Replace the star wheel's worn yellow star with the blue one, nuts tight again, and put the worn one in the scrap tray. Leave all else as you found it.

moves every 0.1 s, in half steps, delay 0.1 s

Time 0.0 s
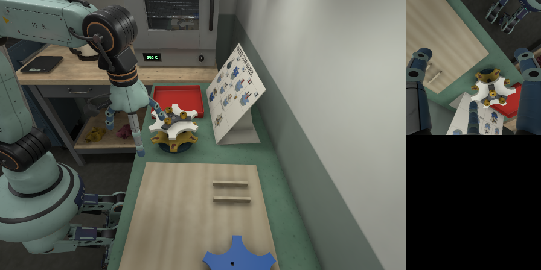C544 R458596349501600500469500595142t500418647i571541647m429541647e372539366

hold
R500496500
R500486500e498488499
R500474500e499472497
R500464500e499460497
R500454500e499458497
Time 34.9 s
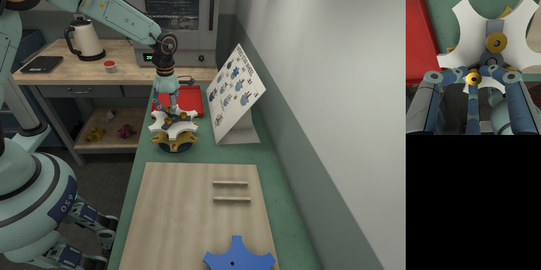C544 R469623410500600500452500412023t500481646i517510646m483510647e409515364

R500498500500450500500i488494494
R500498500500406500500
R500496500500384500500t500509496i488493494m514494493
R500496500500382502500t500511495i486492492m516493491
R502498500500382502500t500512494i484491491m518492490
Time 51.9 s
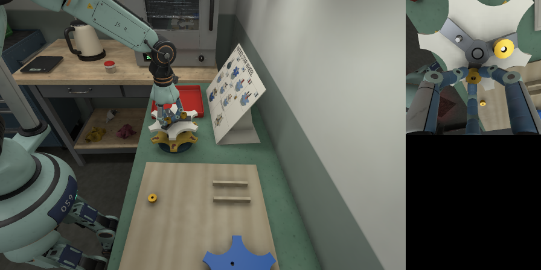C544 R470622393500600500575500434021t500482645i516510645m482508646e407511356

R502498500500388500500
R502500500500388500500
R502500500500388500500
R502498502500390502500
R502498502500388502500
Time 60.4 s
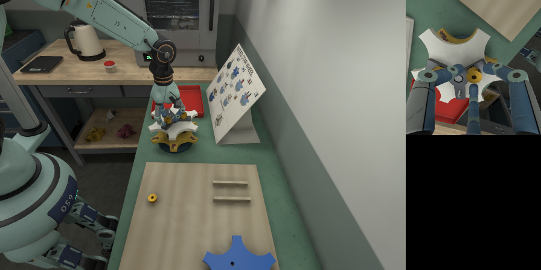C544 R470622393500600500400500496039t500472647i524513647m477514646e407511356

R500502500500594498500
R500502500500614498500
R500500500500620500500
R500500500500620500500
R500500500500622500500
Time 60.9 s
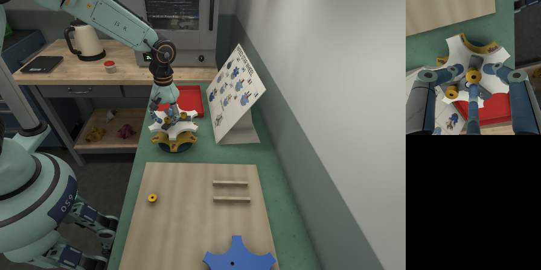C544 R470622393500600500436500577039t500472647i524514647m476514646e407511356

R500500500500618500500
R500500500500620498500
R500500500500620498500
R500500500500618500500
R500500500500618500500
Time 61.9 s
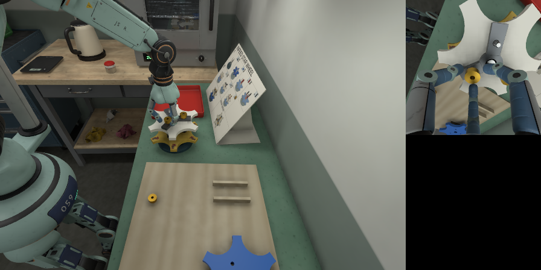C544 R470622393501600500600499503039t500472647i524514647m476514646e407511356

R500500500500620500500
R500500500500620498500
R500500500500620498500
R500500500500620500500
R500500500500620500500
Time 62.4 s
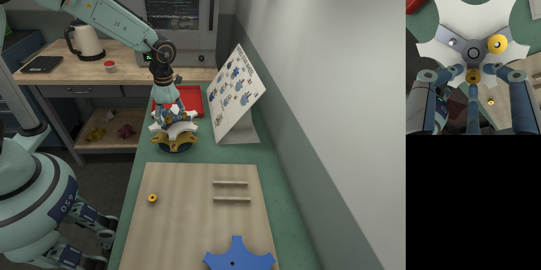C544 R470622393500600500546500411039t500472647i524514647m476514646e407511356

R500500500500620498500
R500500500500620498500
R498500500500612500500t500506500i495497500m505497500
R500500500500570500500t500512500i490494500m510494500
R500500500500526500500t500506500i495497500m505497500
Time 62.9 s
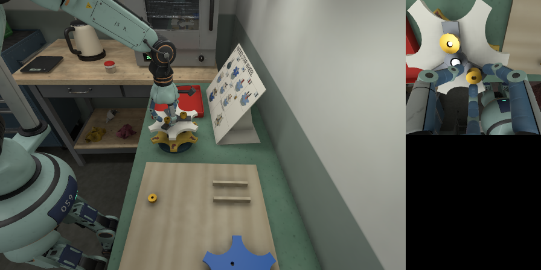C544 R470622393500600500446500416034t500475647i522512647m478513646e407511356

Rt500505498i493497498m506497498
Rt500508496i488494494m512493494
Rt500510495i487493493m513493493
R500500500498492500500
R500498500500454500500t500508496
R500498500500412500500
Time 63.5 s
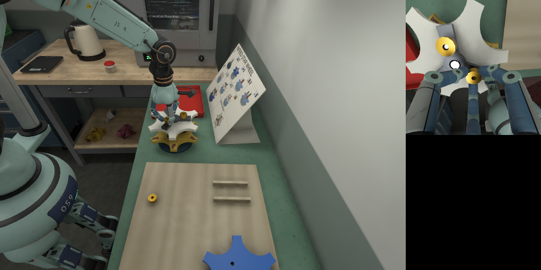C544 R470622393500600500444500417022t500482646i517509646m483510646e407511356

R500498500500394500500t500508496i487493493
R500498500500388500500t500510495i486492492m515492492
R500498500500388502500t500512494i484491491m517491491
R502498500500388502500m518491490
R502498500500388500500
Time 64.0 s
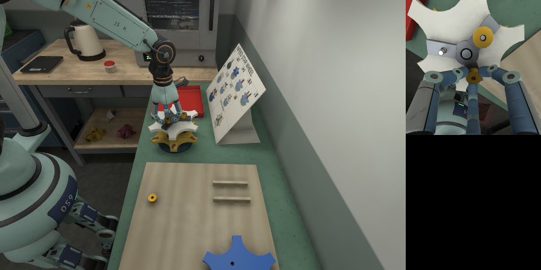C544 R470622393500600500533500406022t500482645i516509646m482509646e407511356

R500498500502390500500
R502498500500390502500
R502498500500388502500
R502498500500386500500
R502498500502388500500
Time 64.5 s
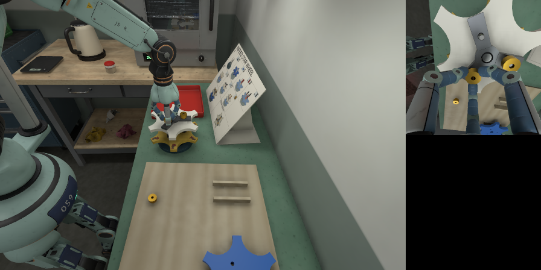C544 R470622393500600500598500481021t500482646i516509645m482509646e407511356

R502498500500390500500
R502498500500388500500
R502498502500386502500
R502498502500388502500
R502498502500390500500
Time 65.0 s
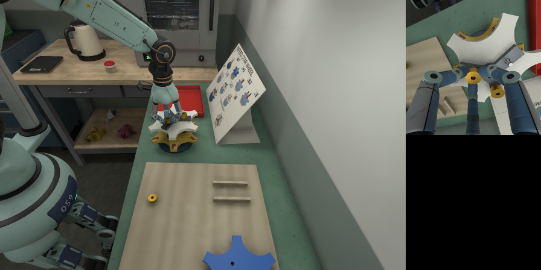C544 R470622393500600500566500575021t500481646i516508645m483509645e407511356

R502498502500388500500
R502498502500388500500
R502498502500388500500
R502498502500388500500
R502498502500388502500
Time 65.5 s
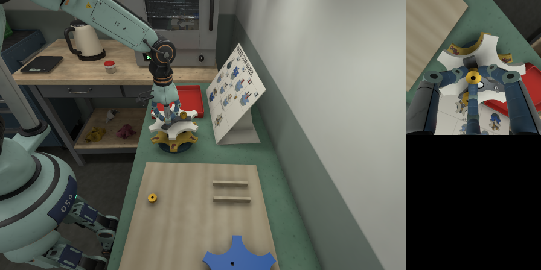C544 R470622393500600500468500595021t500481646i517508645m483509645e407511356

R502498502500390502500
R500498502502390500500t500510496i487494494m512494494
R500498502502392500500t500503499i495498498m504498498
R500498502500404500500t500499500i501500500m499500500
R500498502500440500500t500497500i502501500m497501500
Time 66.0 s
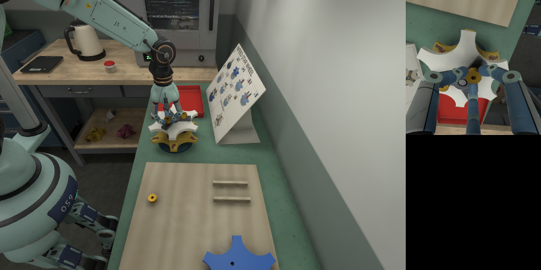C544 R470622393500600500402500522022t500481646i518508646m483509645e407511356

R500498502500478500500t500495500i504502500m496502500
Rt500493500i505504499m495504500
Ri505504500m496503501
Ri503503501m497502501
R500500498500510500500t500499501m498501501
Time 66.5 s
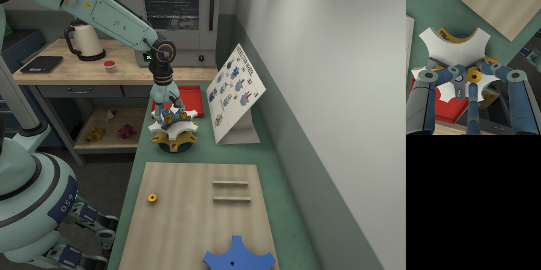C544 R470621394500600500400500495036t500473646i523513646m478513646e407511356

R500500498500550500500
R500502500500594500500
R500502500500616500500
R500500500500620498500
R500500500500622498500
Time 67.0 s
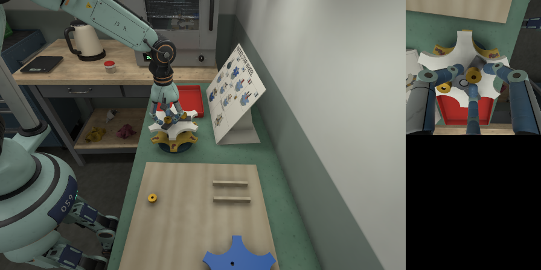C544 R470622393500600500414500550039t500472647i525514647m476513647e407511356

R500500500500620500500
R500502500500620500500
R500502500500620500500
R500500500500622500500
R500500500500622500500
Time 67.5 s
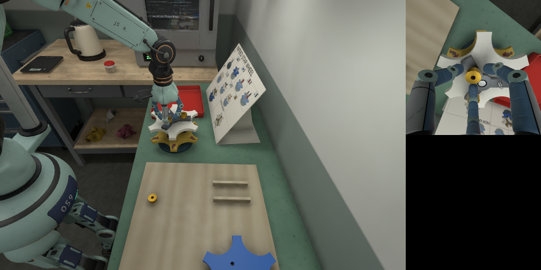C544 R470622393500600500508500600039t500472647i525514647m476513647e407511356

R500500500500620500500
R500500500500618500500
R500500500500620498500
R500502500500620498500
R500502500500622500500
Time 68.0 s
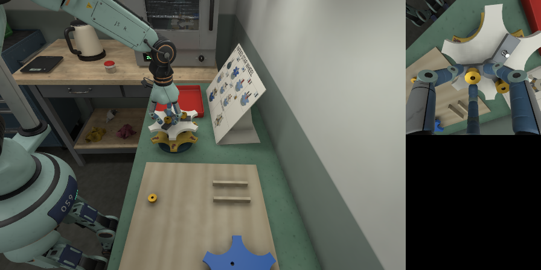C544 R470622393500600500593500537039t500472647i525514647m476513647e407511356

R500502500500620500500
R500500500500618498500
R500500500500622498500
R500500500500622500500
R500500500500620500500
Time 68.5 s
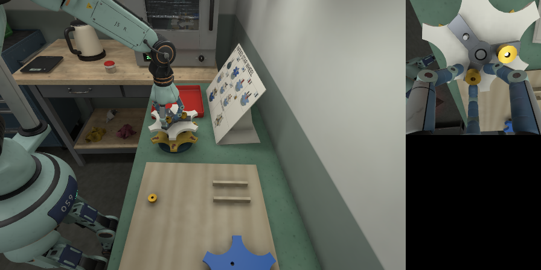C544 R470622393500600500573500432039t500472647i525514647m476513647e407511356

R500500500500618498500
R500500500500620498500
R500502500500618500500
R500502500500612500500t500507500i494497500m505497500
R500500500500570500500t500503499i497499499m502499499
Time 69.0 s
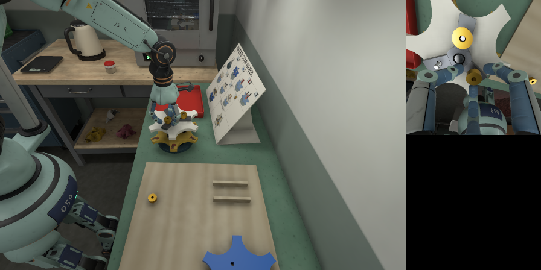C544 R470622393500600500471500404039t500472647i525514647m476513647e407511356

R500500500500526500500t500508497i490495496m509495496
R500500500t500505500i495497500m504498500
Rt500503501i498498501m502499501
Rt500502501i503502501m496502501
Rt500503498i494497497m505497497
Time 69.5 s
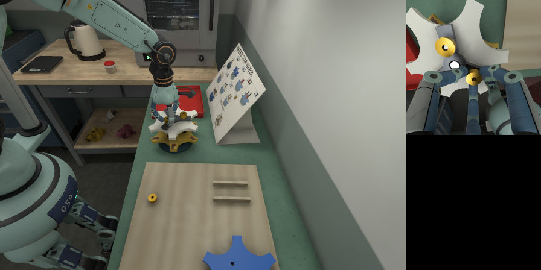C544 R470622393500600500442500418025t500480647i519511647m481510646e407511356

Rt500509495i486492493m513493493
R500500500500492500500t500514493i480488489m519489490
R500498500500452500500t500513494i482489490
R500498500500408500500t500510495i485492492m514493493
R500498500500388500500t500508496i488493494m512496495
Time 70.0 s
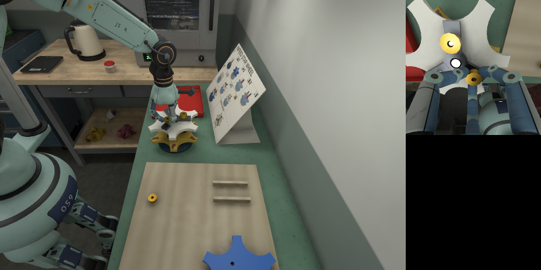C544 R470623393500600500463500407021t500483645i516510645m482508645e408511356

R500498500500382500500t500510495i487491492m515495493
R500498500500382500500t500511494i485490491m517493492
R500498500500382500500t500512494i484489490m518493491
R500498500500382502500
R502496500500382502500
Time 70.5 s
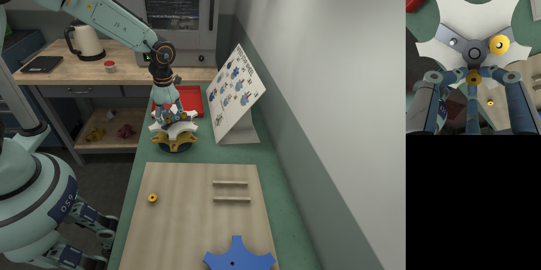C544 R470623393501600500566500425021t500482645i516510645m482508645e407511356

R502496500500382500500
R502496500500382500500
R502496500500384502500
R502496500500382502500
R502496500502382500500
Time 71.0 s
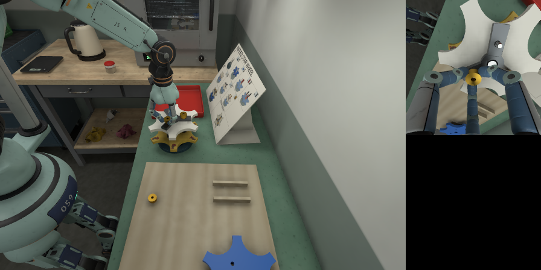C544 R470622393500600499597500524021t500482645i516509645m482508645e407511356

R502496500502382500500
R502496502500382500500
R502496502500382500500
R502496502500382500500
R502496502500384500500
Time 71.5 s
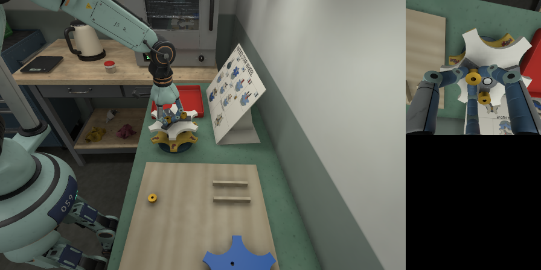C544 R470622393500600500522500598021t500482645i517509645m483507645e407511356

R502494502500382502500
R502494502500382502500
R502496502500384500500
R500498502500390500500
R500500502500430500500
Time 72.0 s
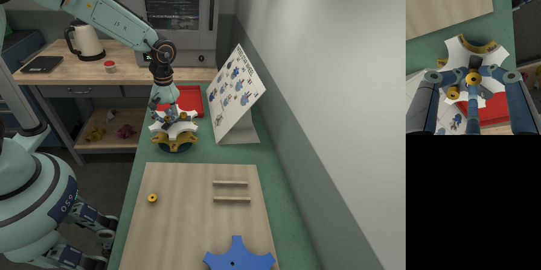C544 R470622393500600500423500564021t500482645i517508645m483508645e407511356

hold
hold
R500500500500500500500
hold
Rt500510495i486492493m514495493
R500496500t500508496i489494494m511496495
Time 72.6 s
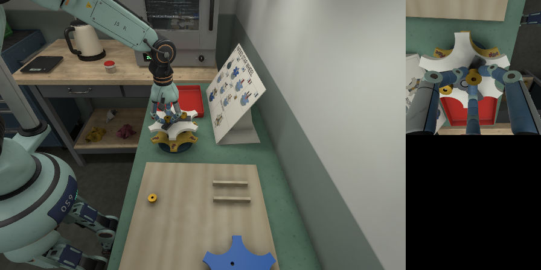C544 R470622393500600500412500547021t500482645i517508645m483508645e407511356

R500478500
R498460496
R496456467t500508497
R493462437i487493494
R488478410t500510495i485492492m514493493
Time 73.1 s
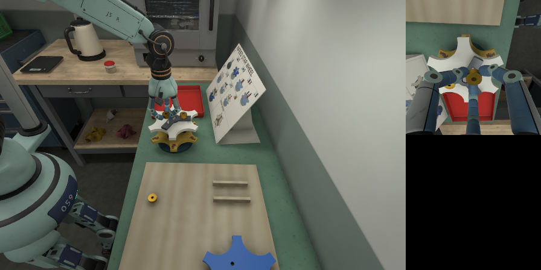C544 R469614389500600500412500547022t500482645i518509645m483509645e404509353

R486492394t500512494i483491491m515492492
R484500388i482491490m516492491
R484506388
R486522394
R488540406
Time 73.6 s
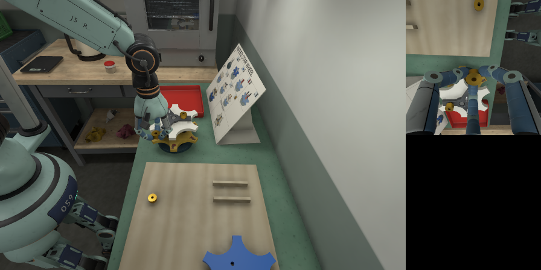C544 R465613360501600501412500547021t500482645i517509645m483509645e395503342

R490560428
R494576449
R497586472
R499588488500500500500
R498588496
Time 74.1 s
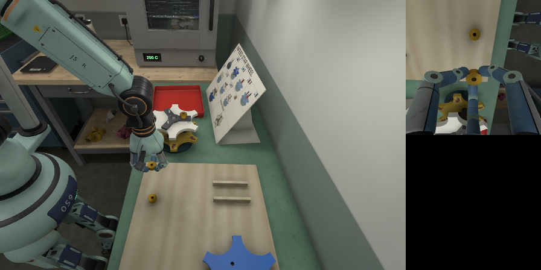C544 R463632345500600500412500547021t500482645i517509645m483509645e402506338

R500586500
R500570500
R500552500t500509496i487493493m513493493
R500532500t500503499i495498498m504498498
R500520500t500499500i501500500m499501500
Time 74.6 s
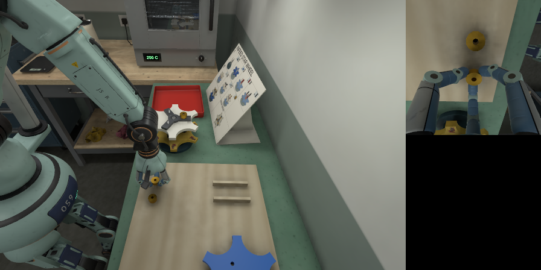C544 R463650345500600500412500547021t500482645i518509645m483509645e416514339

R500510500t500497500i503501500m498502500
Rt500495500i504502500m496502500
Rt500491501i506504501m493504501
Rm495504501
hold
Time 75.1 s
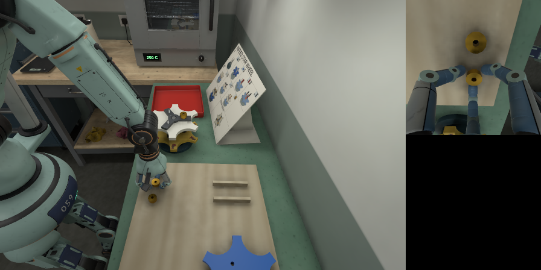C544 R463653345500600500412500547035t500474646i523512646m477512645e418516339

R500496500500506500500
R500478500500532500500i501502501m499501501
R500456500500564500500
R500436500500592500500i500501500
R500426502500608500500
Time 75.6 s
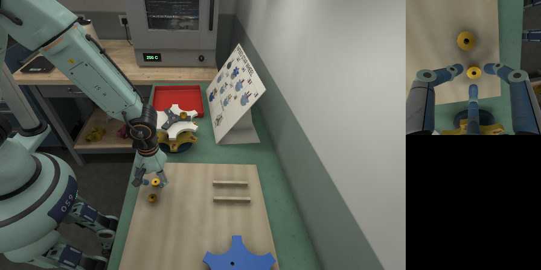C544 R463647345500600500432500573041t500472646i525515647m475514647e415513339

R502426504500614500500
R503432508500612500500
R504438515500614502500
R508444521500614502500
R511450527500614500500
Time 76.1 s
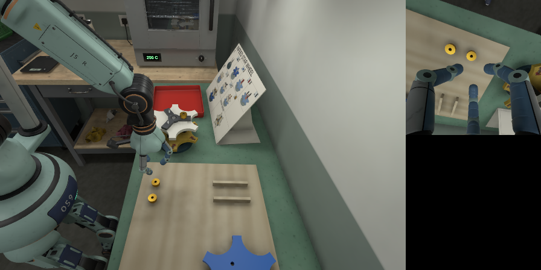C544 R464628347501600500531500595041t500472646i525515647m475515647e402506338

R513454532500614500500
R514460540500616500500
R515468546500614500500
R518474552500616500500
R522480559500614500500
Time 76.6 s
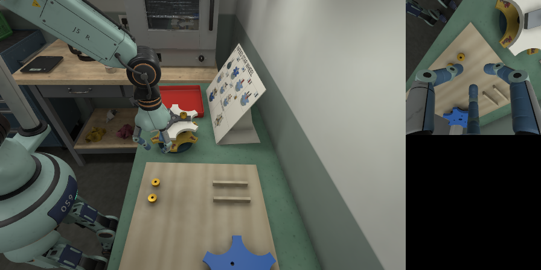C544 R467617356501600500596500529041t500472646i525515647m475515647e398504340

R525486565500616498500
R524494571502614498500
R526498575502614498500
R530500578500616498500
R528500578500614498500
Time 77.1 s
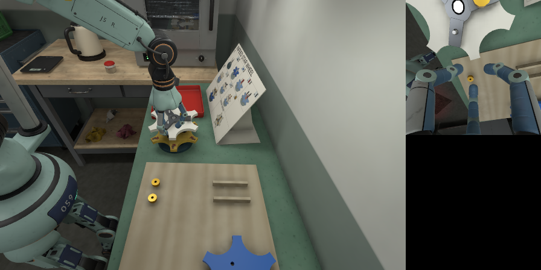C544 R475614377500600500564500423041t500472646i525515647m475515647e403507347

R527500580502614498500
R527500580502616498500
R528500578500612498500
R523500567500596498500
R517500548502572498500
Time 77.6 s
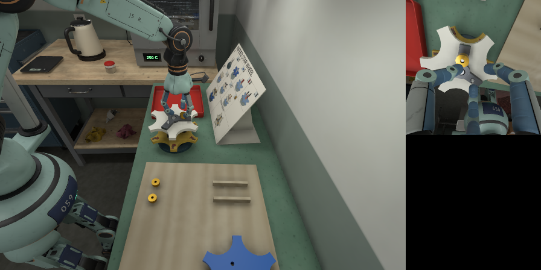C544 R482614398500600499465499406041t500472646i525515647m475515647e412515358

R509500525502540498500
R503500508500514500500
hold
hold
R500514498
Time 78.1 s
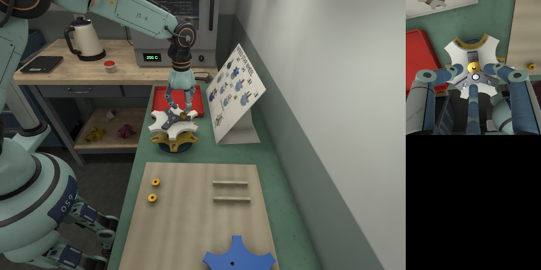C544 R484614402500600500443500418041t500472646i525515647m475515647e415518361

R500526498
R500530500
R500526500
R500524500
R500522500t500505500i495497500m505497500
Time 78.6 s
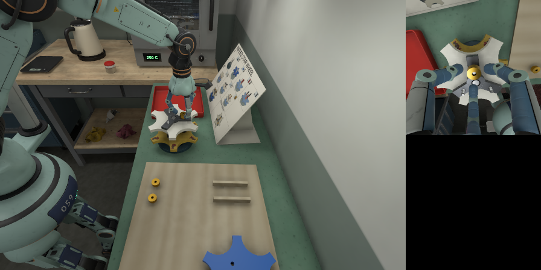C544 R484620402500600500443500418041t500472646i525515647m475515647e416519362

R500514500t500511500i490494500m511494500
Rt500511500i490494500m510494500
Rt500505498i493496497m507496497
Rt500510495i485491491m515491491
Rt500518490i476486484m524486484
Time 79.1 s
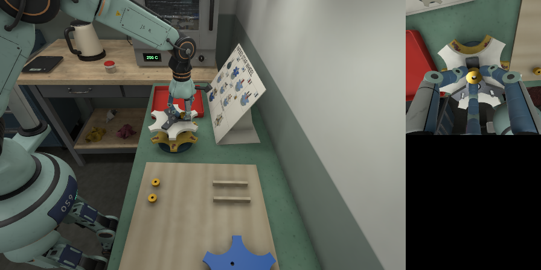C544 R484623402500600500443500418024t500480646i518510647m483510647e417520362

R500498500500492500500t500519490i475486484m525486484
R500498500500454500500
R500498500500414500500
R500498500502394500500i477484485
R500498500502388502500i478483485m525489484
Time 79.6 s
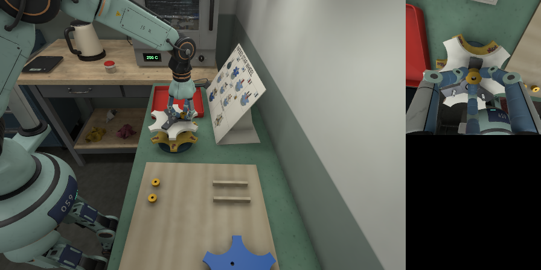C544 R484623402500600500483500401021t500482645i515511646m483508646e417520362

R500496500500388502500
R502498502500388500500
R502498502500388500500
R502496500500390500500
R502498500500388500500i479483485m526490484
